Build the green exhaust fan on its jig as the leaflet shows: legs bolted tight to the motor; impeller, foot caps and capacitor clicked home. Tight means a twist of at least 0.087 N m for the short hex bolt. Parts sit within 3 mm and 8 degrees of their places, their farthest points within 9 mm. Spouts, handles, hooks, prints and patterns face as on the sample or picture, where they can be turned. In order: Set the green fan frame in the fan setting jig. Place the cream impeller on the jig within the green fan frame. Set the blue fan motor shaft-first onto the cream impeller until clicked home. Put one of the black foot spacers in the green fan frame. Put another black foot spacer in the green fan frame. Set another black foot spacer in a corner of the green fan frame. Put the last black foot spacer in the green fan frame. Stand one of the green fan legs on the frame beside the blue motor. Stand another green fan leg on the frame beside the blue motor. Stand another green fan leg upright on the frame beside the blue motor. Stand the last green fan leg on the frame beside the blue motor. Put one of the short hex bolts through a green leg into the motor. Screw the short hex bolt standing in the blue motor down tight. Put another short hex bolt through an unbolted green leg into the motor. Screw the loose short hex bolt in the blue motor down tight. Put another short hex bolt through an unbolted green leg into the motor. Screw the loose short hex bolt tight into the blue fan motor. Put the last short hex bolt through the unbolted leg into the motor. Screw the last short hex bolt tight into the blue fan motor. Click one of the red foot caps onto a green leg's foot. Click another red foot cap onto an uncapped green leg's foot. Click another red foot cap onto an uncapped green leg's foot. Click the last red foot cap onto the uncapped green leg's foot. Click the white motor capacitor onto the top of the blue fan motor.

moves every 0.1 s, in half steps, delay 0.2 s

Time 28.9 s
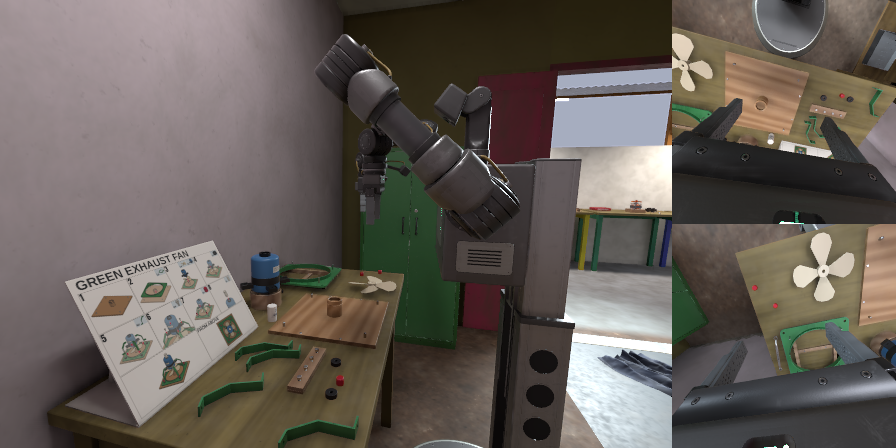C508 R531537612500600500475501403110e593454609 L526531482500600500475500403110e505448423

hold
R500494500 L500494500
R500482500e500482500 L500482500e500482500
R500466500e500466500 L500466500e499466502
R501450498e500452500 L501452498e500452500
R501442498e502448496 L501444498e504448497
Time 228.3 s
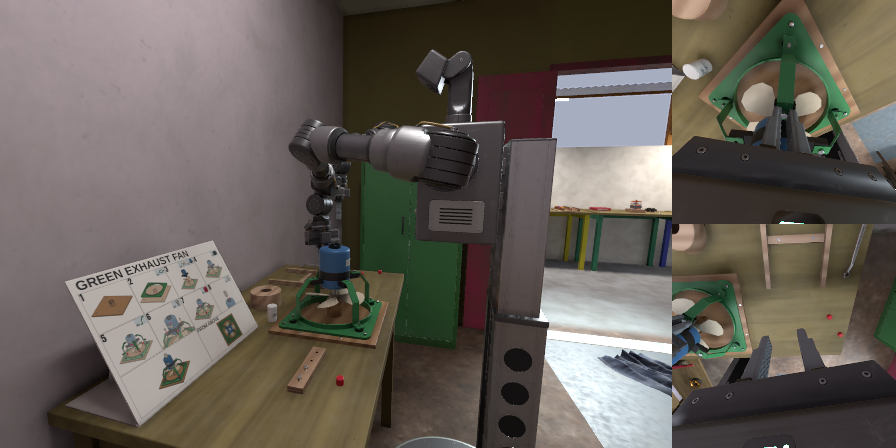C508 R502543585500600500507500600036e552454613 L489578522507599486596497529009e483478477

L500500500511620483500e496502495
L500500500511620483500e500500500
L500500500509620482500e498504499
L500500500509620482500
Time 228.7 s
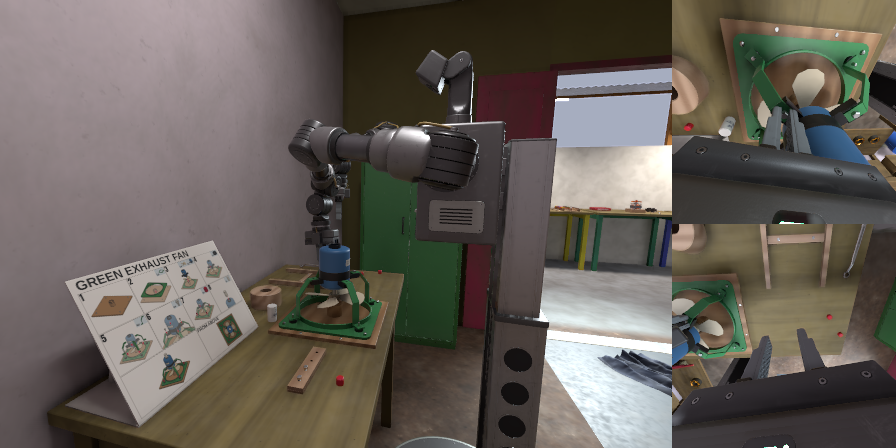C508 R502543585500600500507500600036e552454613 L489578522507599487586487450009e483478477

L500502500509620482500
L501500498507604486506
L501500498502528496500
L500500500495442509500
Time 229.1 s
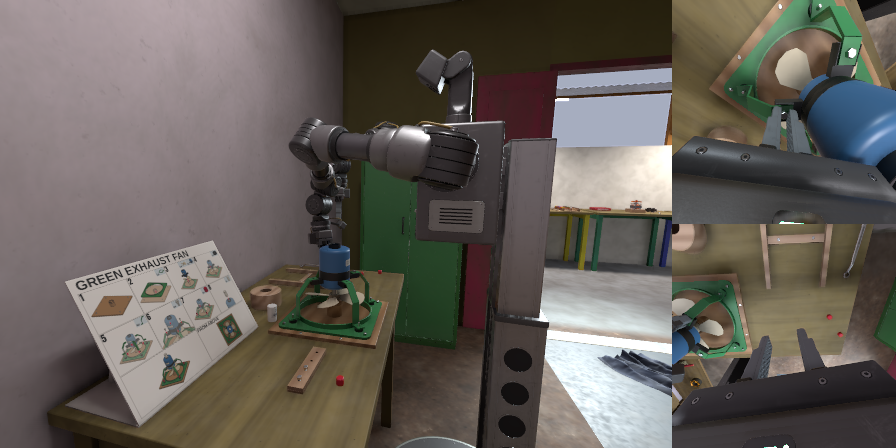C508 R502543585500600500507500600036e552454613 L489578522508599487520485403009e483476478

L498498499493392514500
L498498499492382516500
L500498500490382515500
L500498500490380515500
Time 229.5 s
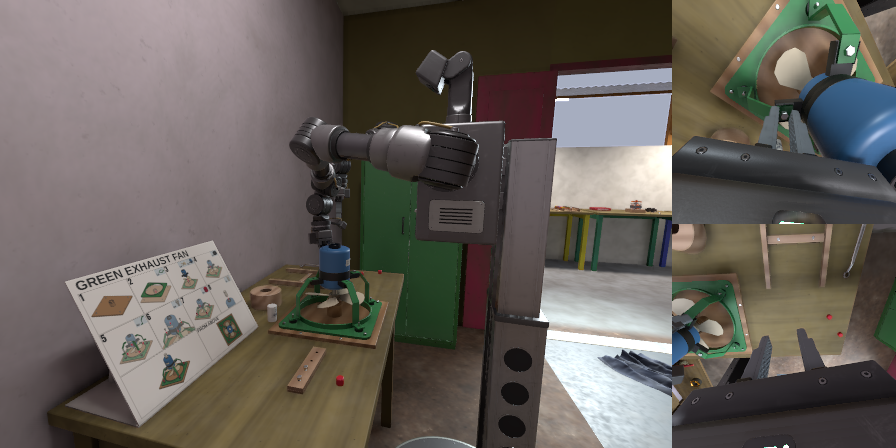C508 R502543585500600500507500600036e552454613 L489578522507599487526485405015e483477477

L500498500489380517500e492518494
L501498498489380517500
L500500500489380517500e503502504
L500500500491380518500e498502499
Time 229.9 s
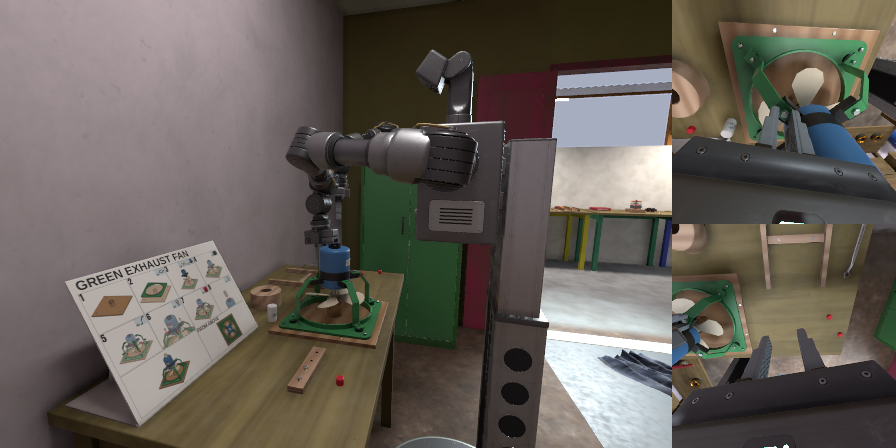C508 R502543585500600500507500600036e552454613 L489577522508599487589487456015e480482475

L500500500491380518500e500496500
L503500499492382516500e502496501
L501500498490380515500
L500500500490380515500e500500500
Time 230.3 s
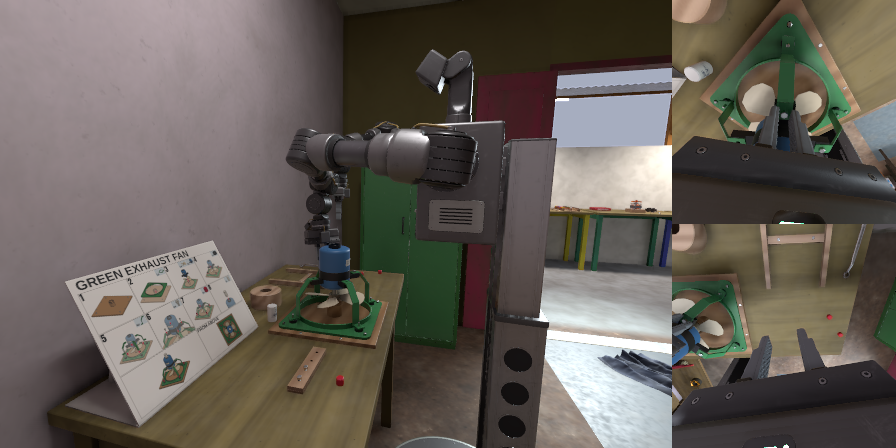C508 R502543585500600500507500600036e552454613 L489577522508599487593498537015e480483476

L500500500492380516500e500502500
L500498500491380518500e502492501
L503500499489380517500e500496500
L500500500489378517500e500496500
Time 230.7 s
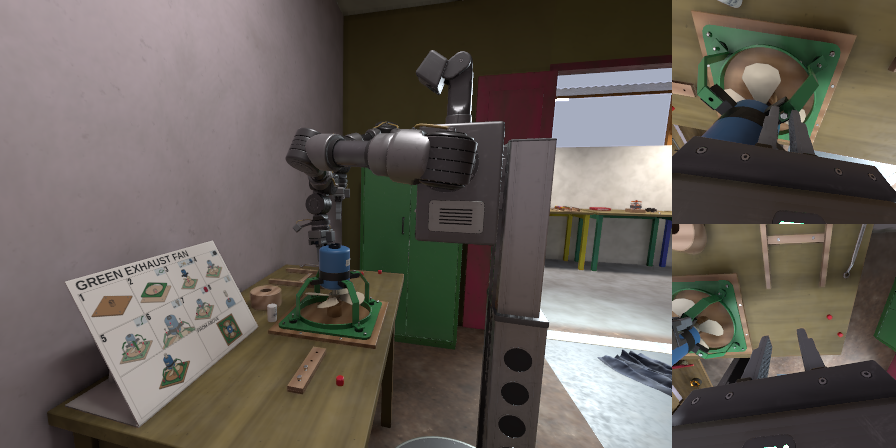C508 R502543585500600500507500600036e552454613 L489577522508599487526511596015e480483475

L500498500490380515500e500498500
L500500500492380516500e500500500
L501502498490380515500e500502500
L501502498489380517500e500498500
